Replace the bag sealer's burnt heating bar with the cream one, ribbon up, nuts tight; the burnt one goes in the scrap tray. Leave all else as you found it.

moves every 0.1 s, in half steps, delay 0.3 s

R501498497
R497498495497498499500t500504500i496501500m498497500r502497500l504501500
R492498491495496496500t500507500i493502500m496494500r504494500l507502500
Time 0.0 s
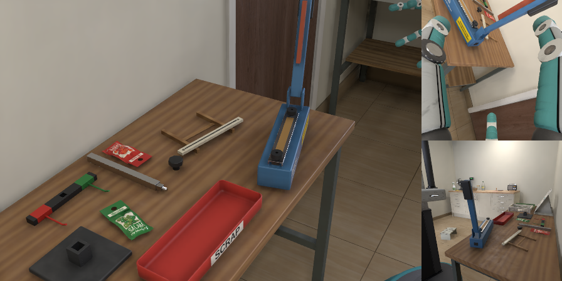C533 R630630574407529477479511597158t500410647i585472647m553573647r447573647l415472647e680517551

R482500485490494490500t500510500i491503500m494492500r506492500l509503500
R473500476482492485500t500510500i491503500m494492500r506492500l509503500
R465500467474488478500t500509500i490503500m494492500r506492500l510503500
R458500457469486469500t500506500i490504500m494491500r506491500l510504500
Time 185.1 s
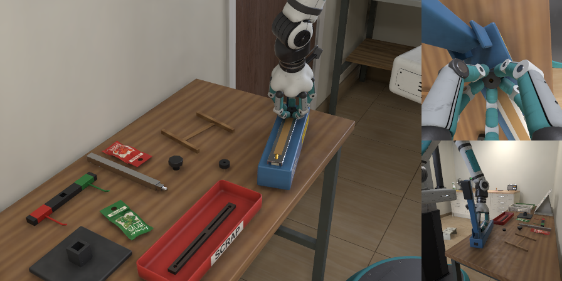C533 R548662531508595530480531407022t500481646i518494646m511515646r489515645l481495646e590512507

R503500501510600531500i491503496m493492495r504494496l513501493
R503500501509598532500
R503500501509598532500
R503500501509600532500
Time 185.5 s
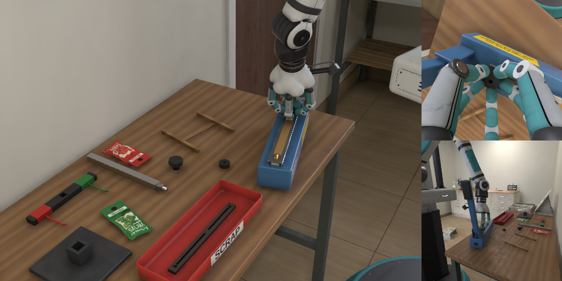C533 R548662531509595530418524448021t500481646i517495645m510515646r489515645l481495647e590513507

R503502501510600531500t500506497i492501497m493491494r506493495l514501493
R503502501510600531500
R503502501509600532500
R503502501510600534500
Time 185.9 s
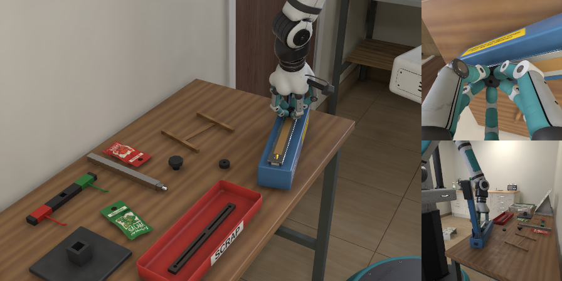C533 R548662531509595529402503519022t500482645i517495645m511515646r488515645l481495646e590512507

R503504501510598531500i493501498m491491494
R503504501510598531500
R503504501509600532500i492501497m490491493r503496498
R504504503509600532500
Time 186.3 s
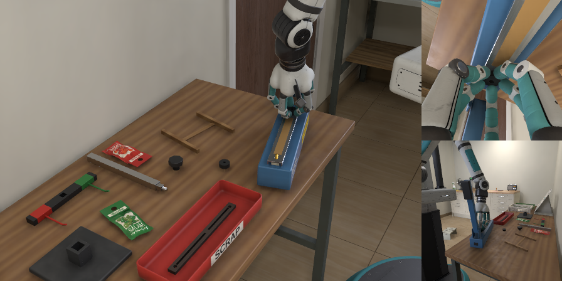C533 R548662531509595529442481579019t500483645i517495645m511515646r491513643l482495646e590512507

R502504503509598532500
R503504501509590529500t500502499i493501497m492493495r501497499l509500496
R503504501505554518500t500501500i498501499m499499500r500499500l502500499
R503504501501518506500t500499500i500501499m503502502r499500500l499500500
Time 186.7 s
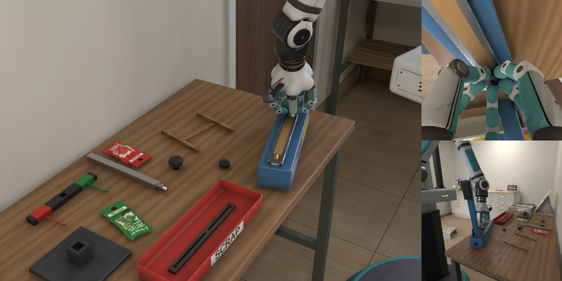C533 R548662531509595529515470594018t500484644i518495646m511515646r492513643l483495645e590512507

R503502501m503503502r498500500
R503500501499492498500i500500499r498501500l498499500
R502498499497456486500t500499499i500500499m504504501r498501500
R502496499492420474500t500496500i503499500m506506502r497503501l496499501
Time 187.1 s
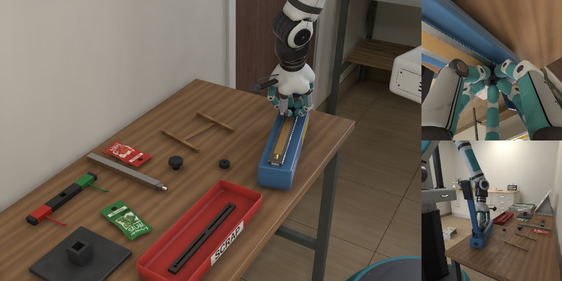C533 R548661531509595530547470583017t500483644i519495647m509514645r492514643l482495645e590512506

R502496499491406471500m506505501r498502500
R502496499491404471500t500497501i504498500r498502501l496499500
R502498499491402471500t500497501i503498500m501502500r497503502l497498500
R502498499492402470500t500497502m500501500r497503503
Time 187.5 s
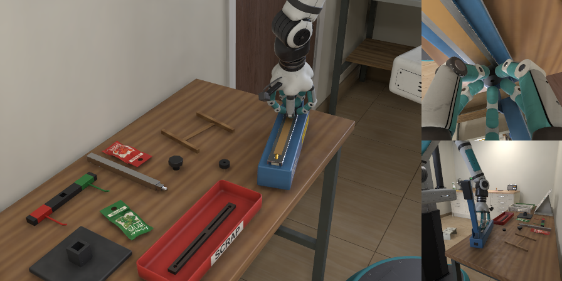C533 R548661531509595530516469594023t500481644i520495646m512517646r490515643l480494645e591512506

R503498501492402470500t500497502r497503502l498499501
R503498501492402470500t500497501r498502501
R503498501492404470500
R503498498491404468500t500499500r499501500
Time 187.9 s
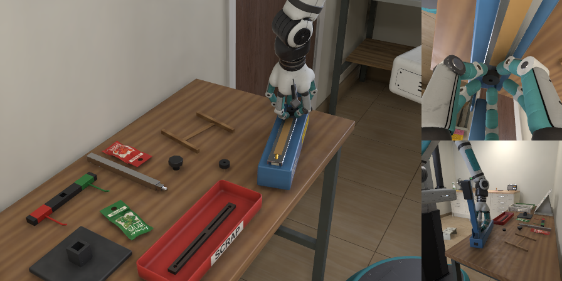C533 R547661531508595530435482574032t500476646i524493646m515521647r487519646l476492646e591512506

R502498499491402468500
R502498499491402471500
R503498501491404471500
R503498501492404470500
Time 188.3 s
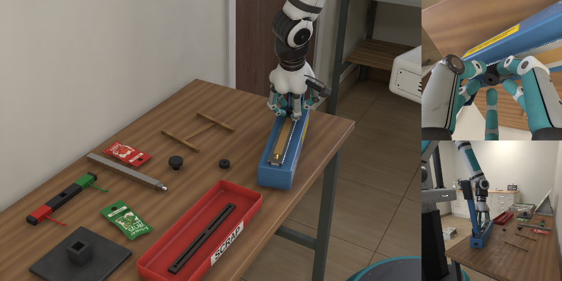C533 R548661531509595530401506511035t500474646i524492646m515521647r485520646l475492647e591512506

R502498499492402470500
R502500499491402468500t500501500i499500500m499499500r500499500l502500500
R504504503491400468500t500504500i496501500m497496500r502497500l505501500
R505510504491402471500t500504500
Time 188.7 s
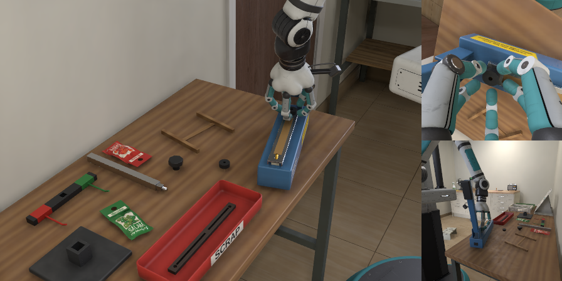C533 R547661531508595530422525442036t500474646i524492646m515521647r485521646l475492647e591512506

R505508504494434481500t500504500i496501500m497496500r503497500l505502500
Rt500504500i496501500m498498500r503498501l504501500
R503500501502528508500t500501500i499500500m500499500r500501501l502501499
R503500501507572521500t500503498i495502497m498496498r502498498l505502497
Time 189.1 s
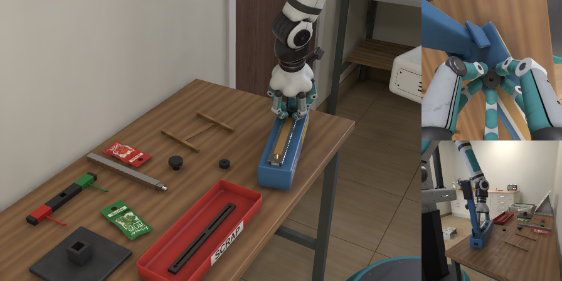C533 R547662531508595529480530407029t500477646i522493646m512517646r486518646l479493647e590512507

R503502501509594529500t500506496i491504494m494493495r504494495l509503494
R503500501510600531500t500507496i490504494m492493495r505492495l511502494
R503498501509600532500i492504496m493495496r504493496l511501494
R503498501509598532500i493503497m493495496l512500494
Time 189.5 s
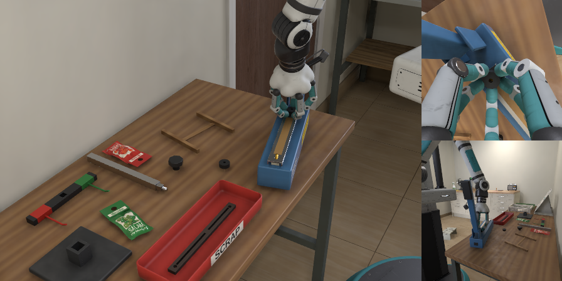C533 R548662531509595529457530415023t500480646i519494646m512514645r489515645l481495646e590512507

R503498501509598532500r504493496
R503498501510598531500m493495496
R503500501510596531500
R503500501509596532500i494502498m492494495r505492495l512499494
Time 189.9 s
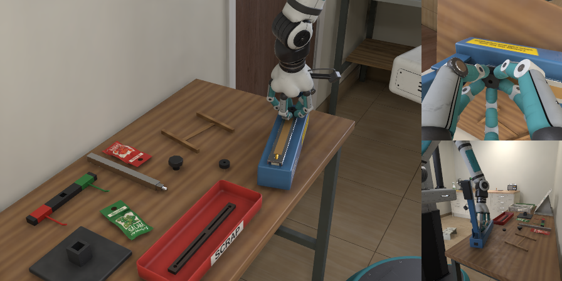C533 R548662531509595529410520462021t500481645i517495644m511514645r489515645l481496646e590513507

R503500501509598532500
R503500501508598530500
R503502501508598530500
R503502501509598532500
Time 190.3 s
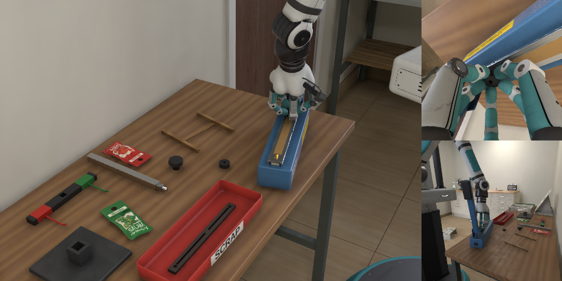C533 R548662531508595530409495542021t500482644i517495644m510514645r488514645l482495645e590512507

R504504500510598531500t500503499m492493494r505496497
R504504500510598531500r504497498l510498496
R503504501509598532500
R503504501509596532500i492502496m494493495l510497496
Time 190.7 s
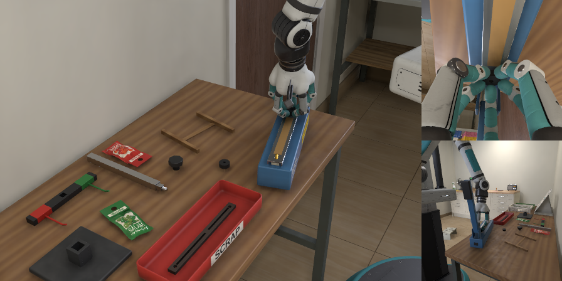C533 R548662532509595529456477587018t500482644i518495645m510515645r489512643l482496645e590512507

R503504501508578526500t500501500i495501498m498497499r502498499l506498498
R502504499503540514500t500501500i499501500m501500501r499500500l501500500
R502502499t500500499i500501499m501502500l499500500
R502500499t500499499i500500499m501502500r498500500l499499500
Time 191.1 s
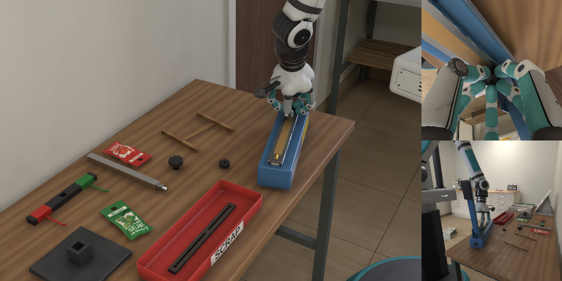C533 R548662531509595530538469587016t500482644i519495646m508514644r491512643l483496644e590512507

R502498499499482494500t500498500i500500499m502502500r498501500l499498500
R501496497495442482500i501500499r498501500l499498500
R501494497492412473500t500498500i502499499m502502500r497502500l497498500
R502494499491404471500i502499500r498501500l498499500
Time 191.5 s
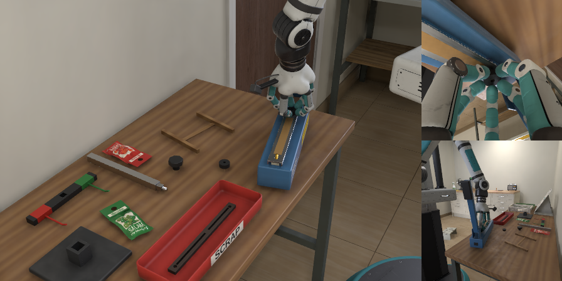C533 R548662531509595530546470583019t500481644i520495646m509515644r491513643l481497645e590512506

R502498499491404471500t500497501i503498501m503503501r498503502l497499501
R502498499492402470500t500496502m504503502r498504503l497498501
R502498499492402470500t500496502i502498501m504503502r498505503l497498501
R503498501492402470500r498504502l498498501
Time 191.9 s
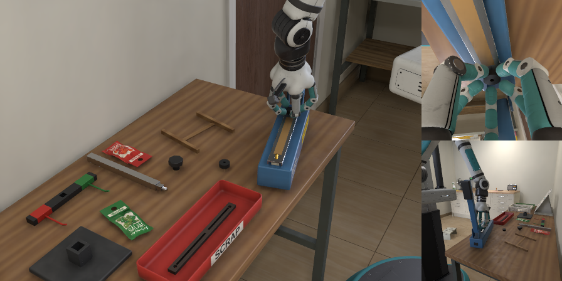C533 R548661531509595529482473594024t500479644i522494645m510517644r488515643l479495645e591512506

R503498501491404471500t500498501
R503498501490404469500m501501501l499499501
R503498501491402468500
R502500499492402470500i501500500
